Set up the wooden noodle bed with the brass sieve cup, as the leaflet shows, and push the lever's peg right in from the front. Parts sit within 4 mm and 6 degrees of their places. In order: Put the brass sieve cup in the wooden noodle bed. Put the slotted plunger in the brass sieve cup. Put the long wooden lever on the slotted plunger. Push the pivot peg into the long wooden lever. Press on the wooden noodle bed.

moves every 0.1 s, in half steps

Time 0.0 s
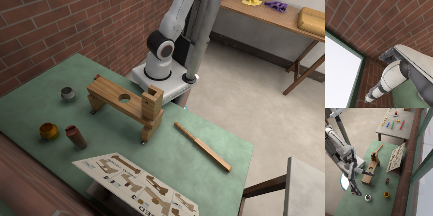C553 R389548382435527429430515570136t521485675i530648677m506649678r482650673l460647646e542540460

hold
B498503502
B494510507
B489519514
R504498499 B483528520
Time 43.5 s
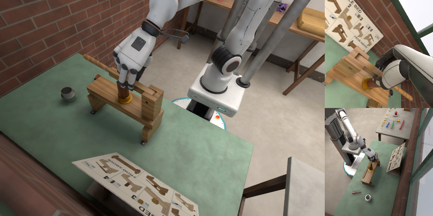C553 R483615363480598506450496413019t522545676i534585678m509586678r486561580l469560572e602531425

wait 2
R500500500
R500504500502500499500
R499508498504500499500
R499508498506500498500
R500506500
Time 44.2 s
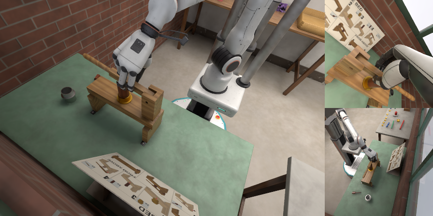C553 R483616362481598509450498413019t522545676i534585678m509585678r486561580l469560572e601531425

R500498500500500500500t502528490r499501499
hold
hold
hold
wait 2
R501494502499502498500
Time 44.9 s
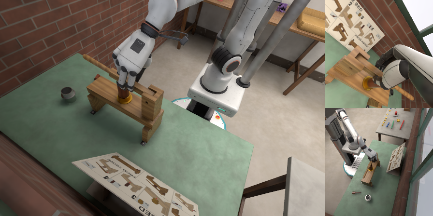C553 R483616362481598509450498413019t521545676i534585678m509586678r485561579l469560572e600531425

R499490504497502497500
hold
hold
hold
R502500499
R502502499498500501500
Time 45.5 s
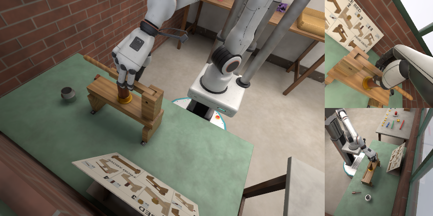C553 R483615363483598507450498414019t521545676i534585678m509586678r485561579l469560572e600531425

R501504502
R501506502499500498500
R500506500
R498506501499500496500
R499506503497500497500
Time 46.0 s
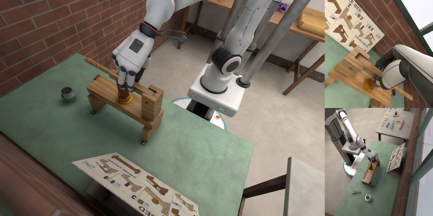C553 R483617363485599506450498414019t521545676i534585678m509586678r485561579l469560572e599531424

R501506502497500497500
R501506502499500496500
R500506500499500496500
R500506500497500497500
R501506502497500497500
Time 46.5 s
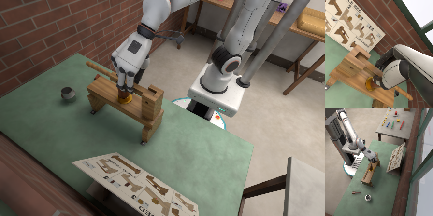C553 R483619363488599504450497414019t521545676i534585678m509586678r485561579l469560572e597531423

R501506502499500496500
hold
R500498500500500500500
R500498500501500502500
hold
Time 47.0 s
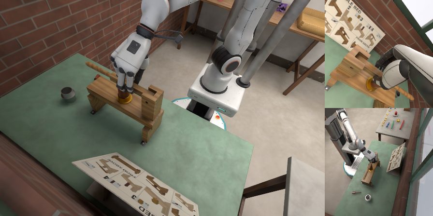C553 R482620363490599503450497414019t521545676i534585678m509586678r485561579l469560572e596531423

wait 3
Rt503526491i498487496m499487495
Rt501512497i499494499m500494498
R501496502t500499500i500501500m501500500
Rt500499500m500501500
Rt500499500i500502500m500502500
